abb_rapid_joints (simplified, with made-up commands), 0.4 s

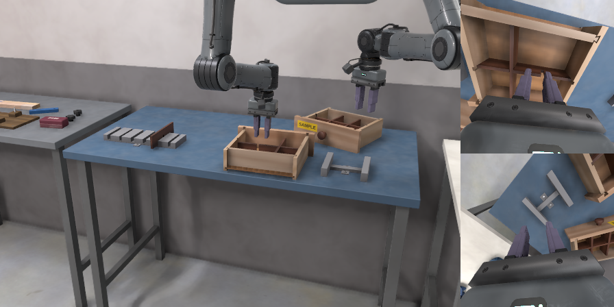R joints -48 8 -7 139 -23 -90 85, 157 -195 237, 1 0 -100, 79 61 1, 36. L joints -18 9 -34 103 35 -82 -20, 266 125 112, 2 2 -100, 34 94 3, 26. Torso joints 766. Base. Camera -1285 261 654, 93 -2 -37, -2 -100 -1
T_ROB_R: MoveAbsJ [-48.0,7.8,-6.8,138.6,-22.7,-89.8,85.2], v10, fine, tool0;
T_ROB_R: g_MoveTo 36.0;
T_ROB_L: MoveAbsJ [-18.3,8.6,-33.6,103.1,34.8,-81.7,-19.8], v10, fine, tool0;
T_ROB_L: g_MoveTo 25.9;
Set_torso [766.1];
Set_base [0.0,0.0,0.0];

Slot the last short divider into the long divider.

T_ROB_R: MoveAbsJ [-47.9,7.9,-6.9,138.6,-22.7,-89.8,85.3], v10, fine, tool0;
T_ROB_L: MoveAbsJ [-16.8,4.6,-15.9,101.1,25.7,-82.5,-28.8], v300, fine, tool0;
T_ROB_L: g_MoveTo 32.9;
